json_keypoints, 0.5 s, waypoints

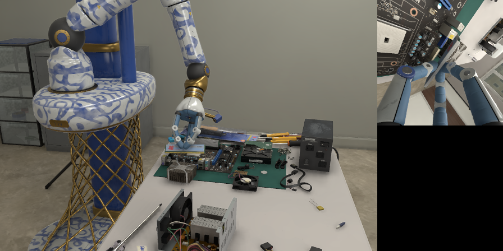R 163 400 62, 69 -3 -72, 72 -1 69, 2, tips 0 -13 147, 5 4 147, -7 4 146. Camera 1198 653 497, -92 -21 -33, -22 98 -1
{"arm": {"points": [79.2, 403.0, 148.4, 154.6, 399.8, 54.4, 170.5, 399.5, 69.8], "thumb": [0.0, -12.9, 146.7], "index": [5.3, 3.8, 146.5], "middle": [-6.5, 4.0, 146.3]}}

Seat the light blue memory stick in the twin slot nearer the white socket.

{"arm": {"points": [67.4, 421.0, 186.2, 105.4, 409.2, 72.5, 123.7, 408.6, 80.4], "thumb": [0.0, 1.3, 139.9], "index": [-11.1, -6.1, 135.0], "middle": [9.0, -4.9, 135.8]}}
